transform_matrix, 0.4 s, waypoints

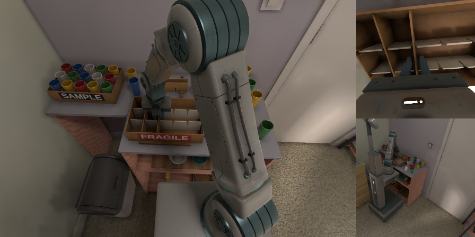R 448 234 59, 0 0 -100, -4 -100 0, 22. Base. Head 0 54. Camera -3 151 684, 58 0 -81, 0 -100 0
matrix: 0.999 -0.038 0.004 0.448 -0.038 -0.999 0.002 0.234 0.004 -0.003 -1.000 0.059; gripper: 0.022
base: 0.000 0.000 0.000
head: 0.000 0.950

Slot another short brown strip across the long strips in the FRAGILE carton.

matrix: 0.991 0.136 0.004 0.465 0.136 -0.991 0.003 0.230 0.005 -0.003 -1.000 0.128
